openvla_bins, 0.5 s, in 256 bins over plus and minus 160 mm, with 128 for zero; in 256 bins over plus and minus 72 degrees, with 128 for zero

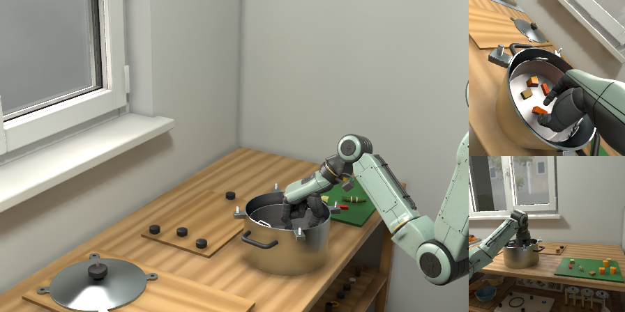R 169 193 1715, -2 93 37, -99 -8 14, 13, tips 19 32 148, 21 75 150, 8 53 78, -13 51 69. Base. Camera 1662, 2 -93 -37

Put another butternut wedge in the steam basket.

146 48 121 137 128 132 90 128 117 128 128 140 128 128 128 135 128 127 133 128 128 128
